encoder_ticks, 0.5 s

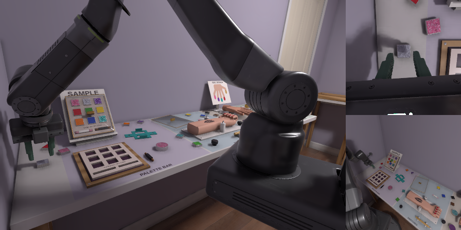R joints -43 58 77 -28 37 77, 598 341 45, 33 -7 -94, -21 -98 0, 38. Torso joints 476. Base. Camera 3 514 318, 56 -78 -27, -80 -59 5
1557,2712,2919,1731,2467,2923,38,476,0,0,2048

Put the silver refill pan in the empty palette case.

1567,2728,2902,1727,2466,2923,38,476,0,0,2048
